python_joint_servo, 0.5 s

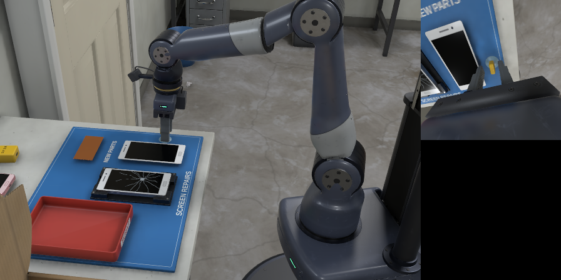R joints 27 20 86 1 72 -12, 435 -191 35, 4 -1 -100, -27 -96 0, 34. Torso joints 291. Base. Camera 545 863 751, -17 -80 -57, -98 19 2
arm.servo_j([0.478, 0.349, 1.499, 0.014, 1.252, -0.212])
arm.gripper.move(0.034)
torso.move(0.291)
base.move(0.000, 0.000, 0.000)

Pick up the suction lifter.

arm.servo_j([0.479, 0.348, 1.497, 0.014, 1.254, -0.214])
arm.gripper.move(0.000)
